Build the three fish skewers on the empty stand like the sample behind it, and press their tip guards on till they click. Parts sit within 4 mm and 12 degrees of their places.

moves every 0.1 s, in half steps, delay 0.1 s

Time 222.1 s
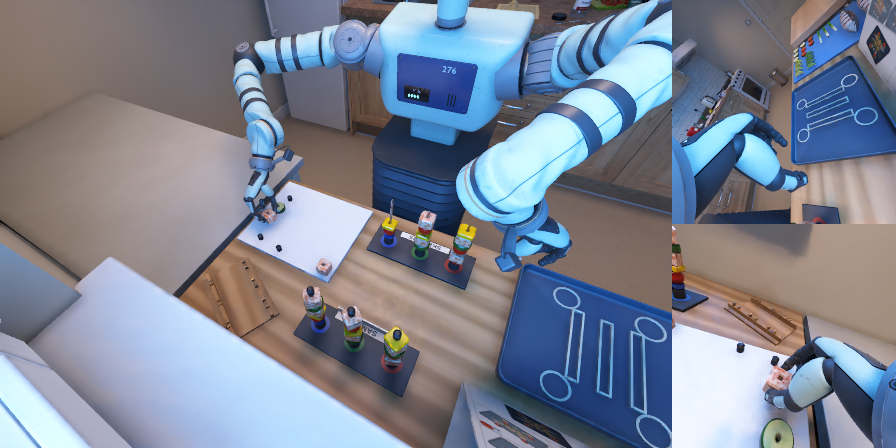C550 R446646384529591469427500432014t513521604i513558605m506536560e432591485 L567609317500600504400500496027t513488605i513433605m505463562e601539352

R568452482500492500500
R585452479500490500500t501507499i500493499m500500497
R590452477500490500500
R592452476499490498500
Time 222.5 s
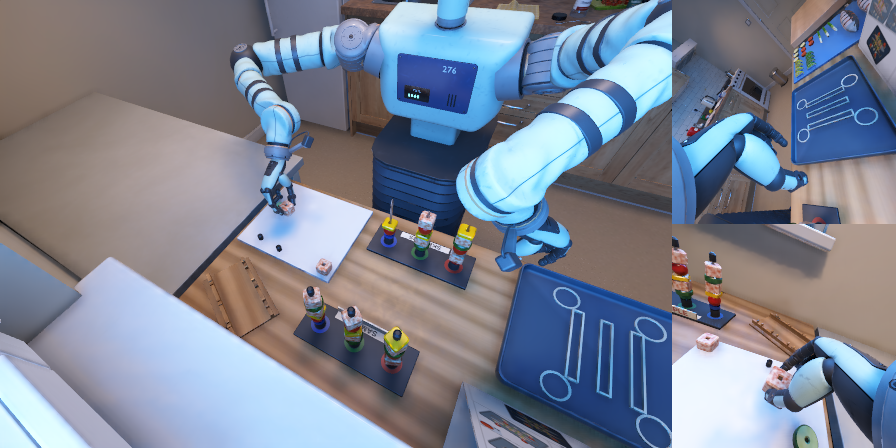C550 R462636380530591471431500427014t513521604i513558605m506536556e432590479 L567609317500600504400500496027t513488605i513433605m505463562e601539352

R595452477499490498500i501492498m500500498
R595452477500490500500e506492422
R592452476500488500500
R592450476500488500500m500501499
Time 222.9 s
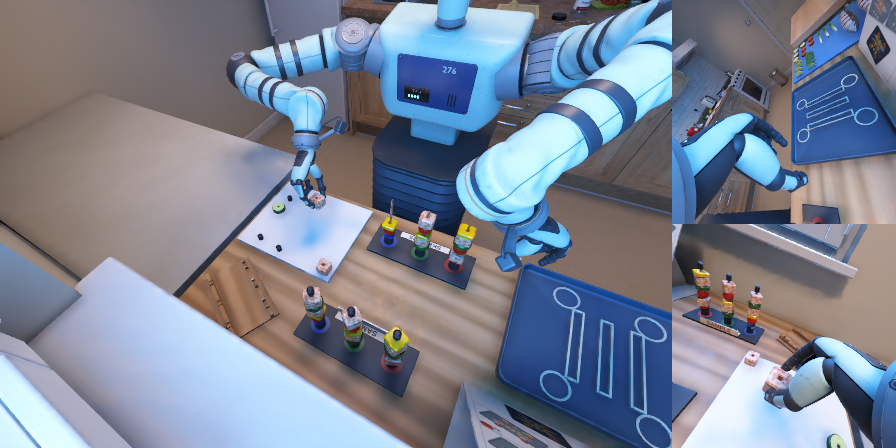C550 R485624374533591474438500422014t513521604i513557605m506536554e433589459 L567609316500600504400500496027t513488605i513433605m505463562e601539352

R593450478500490500500
R595454477499490498500
R596460477499488498500
R595470477500488500500
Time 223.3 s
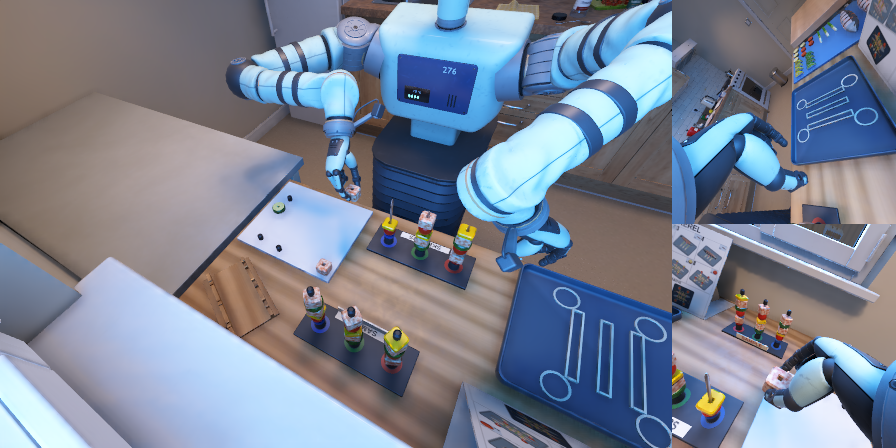C550 R505615369535591477445500417014t513521604i513557605m506537553e441584439 L567609316500600504400500496027t513488605i513433605m505463562e601539352

R581482481500492500500
R563492484499494498500
R540496492499494498500
R521498498
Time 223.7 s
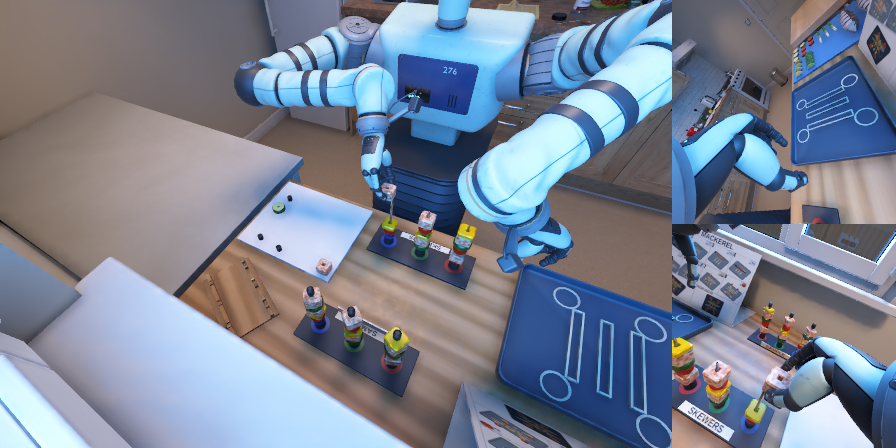C550 R519613365536591479449500414014t513521604i513557605m506537553e448582428 L567609316500600504400500496027t513488605i513433605m505463562e601539352

R507498501
hold
R501498502
hold
hold
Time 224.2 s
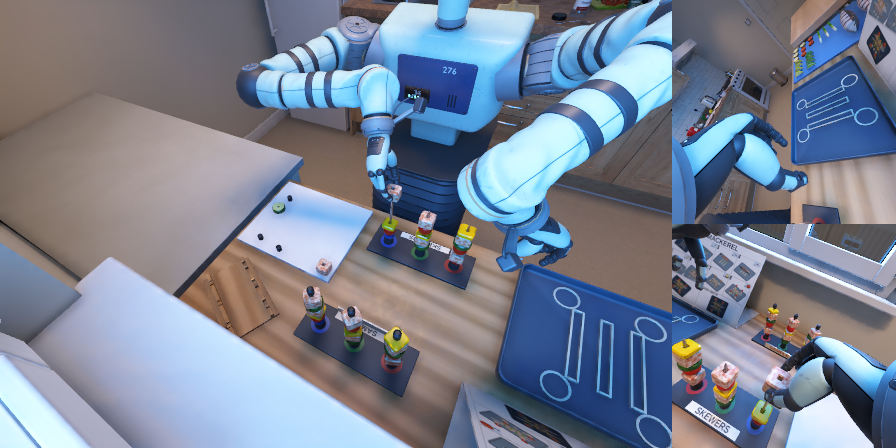C550 R521613365537591479450500414014t513521604i513557605m506537553e449582426 L567609316500600504400500496027t513488605i513433605m505463562e601539352

R501502502503498503500
R501508502506496504500
R501514502505498502500
R501520502
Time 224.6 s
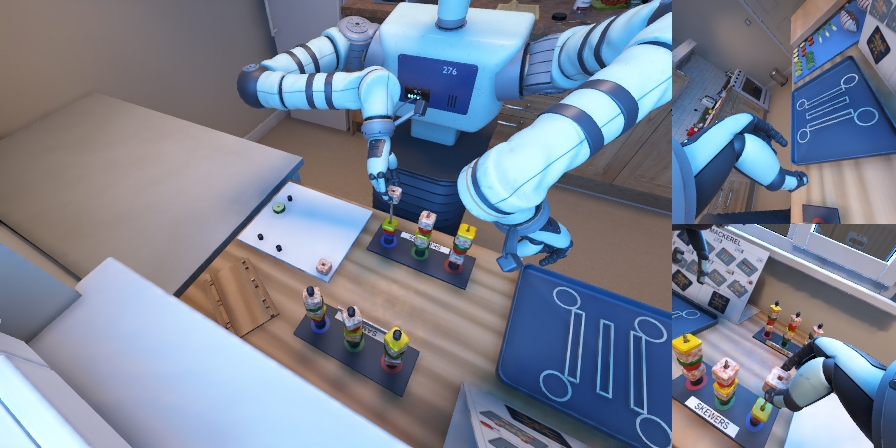C550 R521615365535592482451502413014t513521604i513557605m506537553e450582425 L567609316500600504400500496027t513488605i513433605m505463562e601539352

R499522503
R500528504
R502542504
R502556504
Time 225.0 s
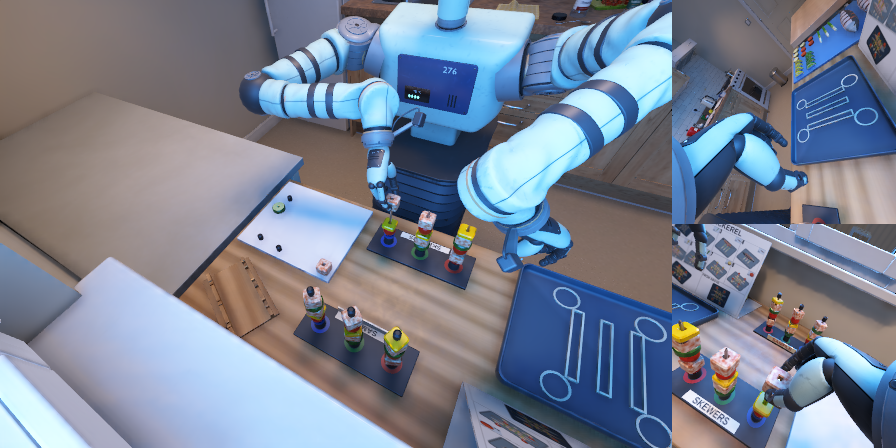C550 R521623365535592483451503413014t513521604i513557605m506537553e450588426 L567609316500600504400500496027t513488605i513433605m505463562e601539352

R502556504
R501544502
R501528502
R502516504
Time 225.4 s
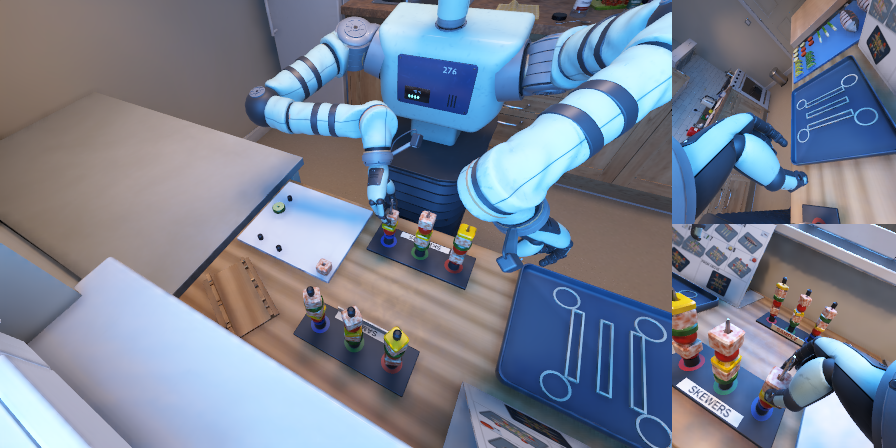C550 R521633365535592483451503413014t513521604i513557605m506537553e450595427 L567609316500600504400500496027t513488605i513433605m505463562e601539352

hold
hold
hold
hold
R499498503
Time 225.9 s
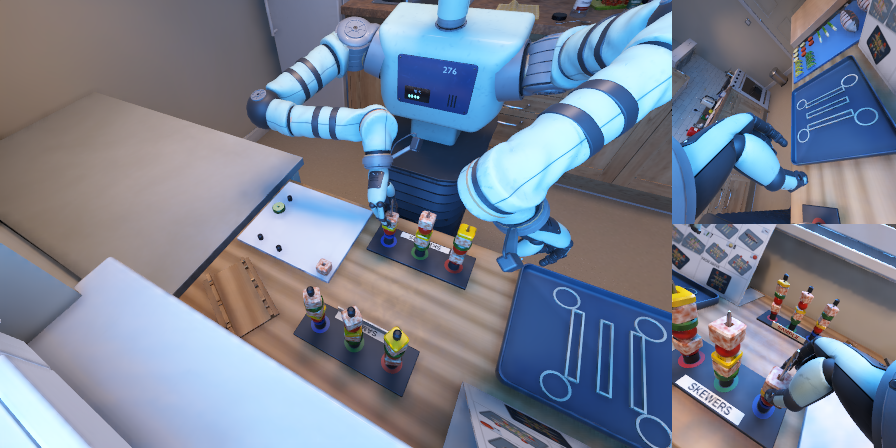C550 R521635365535592483451502413014t513521604i513557605m506537553e450597427 L567609316500600504400500496027t513488605i513433605m505463562e601539352

R497498503
hold
hold
hold
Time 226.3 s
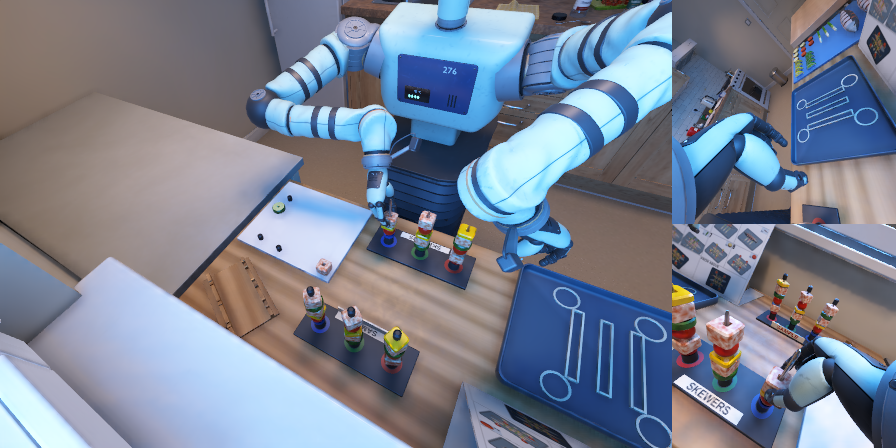C550 R520635365535592483451502413014t513521604i513557605m506537553e450597427 L567609316500600504400500496027t513488605i513433605m505463562e601539352

Rt500504499i500497499
R499498503t499500500i500499500
R497498503t500499500i500501500
R498498505t500498500i500502500
R496498506t500498500i500502500
R492496508t500497500i500503500
